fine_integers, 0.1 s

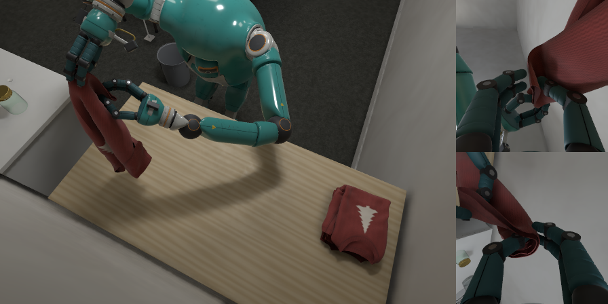R 629 -12 504, 85 -12 -52, 52 44 74, 0, tips 0 -7 143, 12 8 145, -12 8 146. L 590 -12 407, 25 -86 43, 97 25 -6, 15, tips 0 16 145, 12 -17 146, -12 -16 146. Base. Camera 847 457 950, -40 -19 -90, -44 90 1
62865,-1195,50417,12089,17945,5280,0,0,-745,14349,1151,780,14543,-1152,842,14559,59042,-1230,40722,6874,9886,-12036,1540,0,1632,14508,1151,-1654,14626,-1152,-1583,14626,0,0,0

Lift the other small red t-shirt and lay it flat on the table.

62847,-1190,50452,12088,17941,5281,0,0,139,13946,1152,86,14232,-1151,185,14302,58942,-1234,40722,6873,9886,-12037,807,0,1368,14401,1151,-1388,14575,-1152,-1317,14575,2,-3,0
